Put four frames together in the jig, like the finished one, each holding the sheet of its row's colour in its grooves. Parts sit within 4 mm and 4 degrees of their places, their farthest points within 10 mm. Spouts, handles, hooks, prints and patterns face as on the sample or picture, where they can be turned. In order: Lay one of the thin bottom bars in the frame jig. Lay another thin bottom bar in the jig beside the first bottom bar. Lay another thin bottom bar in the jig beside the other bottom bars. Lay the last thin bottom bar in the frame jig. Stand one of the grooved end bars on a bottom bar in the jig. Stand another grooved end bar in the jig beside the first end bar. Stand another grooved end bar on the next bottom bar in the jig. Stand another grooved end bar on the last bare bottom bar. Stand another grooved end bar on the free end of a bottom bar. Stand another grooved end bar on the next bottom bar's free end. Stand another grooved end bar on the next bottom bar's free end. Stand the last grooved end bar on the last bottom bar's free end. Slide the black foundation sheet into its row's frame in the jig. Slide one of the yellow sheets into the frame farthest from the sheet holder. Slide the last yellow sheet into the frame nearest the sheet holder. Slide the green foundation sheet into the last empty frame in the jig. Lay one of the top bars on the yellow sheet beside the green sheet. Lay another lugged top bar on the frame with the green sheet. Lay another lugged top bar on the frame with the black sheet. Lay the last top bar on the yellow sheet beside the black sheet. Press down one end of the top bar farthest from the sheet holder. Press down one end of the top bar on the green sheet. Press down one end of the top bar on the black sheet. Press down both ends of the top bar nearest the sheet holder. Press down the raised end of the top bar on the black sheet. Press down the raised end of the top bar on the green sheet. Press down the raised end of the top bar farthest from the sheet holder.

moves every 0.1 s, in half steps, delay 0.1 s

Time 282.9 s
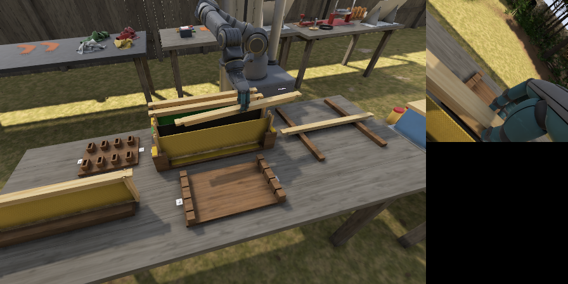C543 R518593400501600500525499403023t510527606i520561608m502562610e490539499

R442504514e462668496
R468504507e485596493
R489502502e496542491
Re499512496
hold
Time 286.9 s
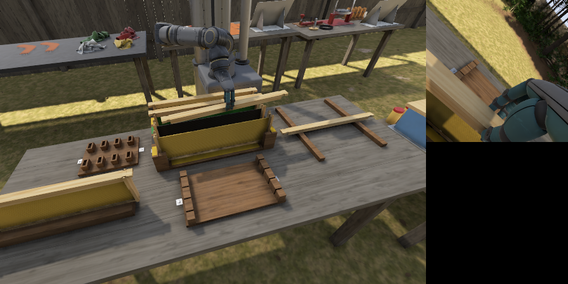C543 R508594402501600501523500403023t510527606i520561608m502562610e445557482

R527500498 B497492500
R523500499 B498493500
R519500496 B498494500
R515498497 B498495500
R511498498 B498496499
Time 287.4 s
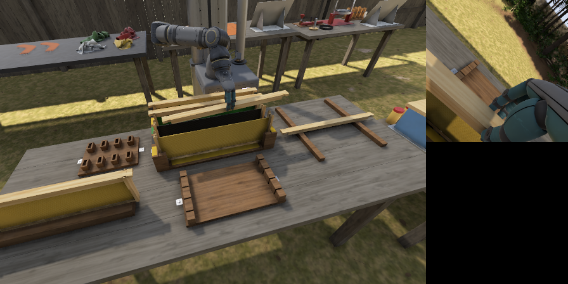C543 R509594402501600501523500403023t510527606i520561608m502562610e442555479

R511498498
hold
hold
hold
hold
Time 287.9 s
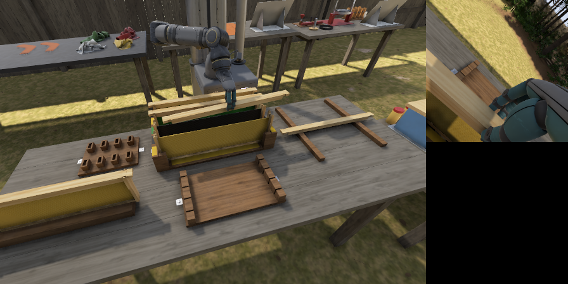C543 R509594402501600501522500403023t510527606i520561608m502562610e441554478

R485502505
R467506509
R439512517500498500500
R421518524
R419522525
R430522521500498502500
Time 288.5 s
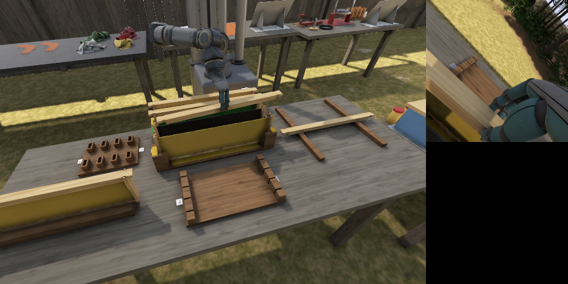C543 R502595405501600500523500403023t510527606i520561608m502562610e438557485

R456516513500498502500
R476508505
hold
hold
R500500500
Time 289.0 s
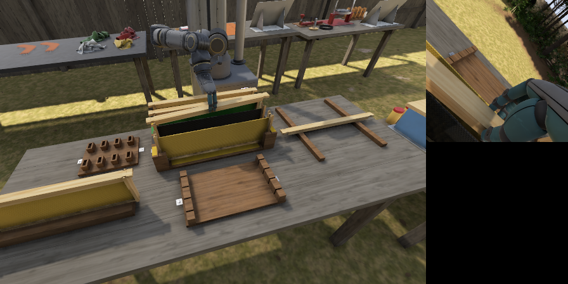C543 R493598407500600500524500403023t510527606i520561608m502562610e436561494

hold
R502502500498502500500
R502506502496506499500
R501510504496510501500e499506506
R501512504494512501500
